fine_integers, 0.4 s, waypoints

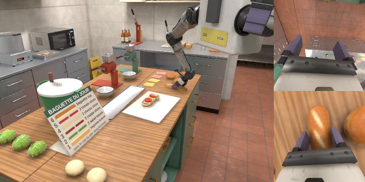R -42 -566 22, 44 -52 -73, -77 -64 0, 65. L 374 503 664, 13 -9 -99, -78 -63 -5, 94. Base. Camera 815 902 732, -30 -86 -41, -94 33 -1
-4245,-56554,2174,24148,-11269,9524,6460,37407,50335,66360,28018,-13491,2477,9400,0,0,0

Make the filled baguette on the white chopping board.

-4326,-56661,2184,24168,-11247,9519,5049,37381,50322,66334,28017,-13485,2476,9400,-3,-1,-2
